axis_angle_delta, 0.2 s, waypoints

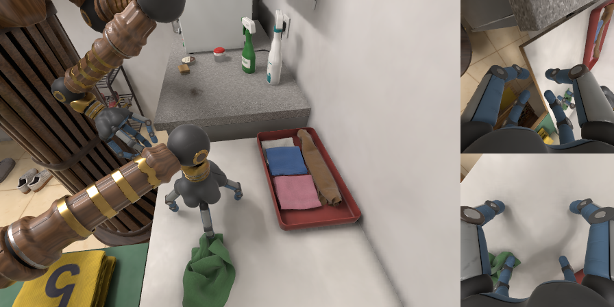R 629 -169 851, -6 12 -99, 87 50 0, 170, tips 0 -95 179, 95 0 179, 0 95 179, -95 0 179. L 344 -51 885, 67 6 -74, 46 75 48, 53, tips 0 36 179, 36 0 179, 0 -37 179, -36 0 179. Base. Camera 834 -444 1419, -26 62 -74, 94 33 -5

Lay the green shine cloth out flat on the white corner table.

right position: -0.6 1.7 -0.2; rotation: 0.84 0.54 0.02 1.1; gripper: 17.0; index: 0.0 0.0 0.0; middle: 0.0 0.0 0.0; ring: 0.5 0.0 0.1
left position: 0.0 0.0 0.0; gripper: 5.3; thumb: 0.0 0.0 0.0; index: 0.0 0.0 0.0; middle: 0.0 0.0 0.0; ring: 0.0 0.0 0.0
base: 0.0 0.0 0.0
